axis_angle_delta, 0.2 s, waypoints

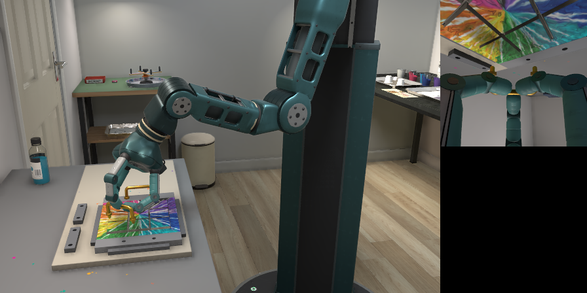R 454 -337 781, 65 -9 -75, 48 81 32, 7, tips 0 -12 135, 10 6 135, -11 6 136. Base. Camera 1083 68 1150, -90 -29 -32, -30 95 -1

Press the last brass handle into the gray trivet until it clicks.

position: 0.6 2.1 -0.2; rotation: 0.00 0.00 1.00 15.5; gripper: 0.0; thumb: 0.0 0.3 -0.2; index: -0.5 -0.3 -0.3; middle: 0.8 -0.5 -0.6
base: 0.0 0.0 0.0
